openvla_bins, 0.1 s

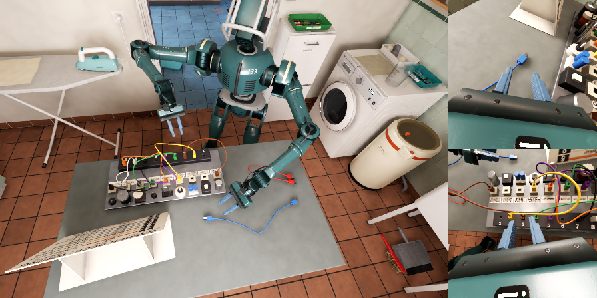R -215 -74 983, 21 91 35, -91 31 -27, 28. L -2 256 937, -75 62 22, -48 -74 48, 40. Base. Camera 968, 6 -57 -82

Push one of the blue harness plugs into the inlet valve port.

128 128 128 128 128 128 65 127 128 128 128 128 128 93 128 128 128
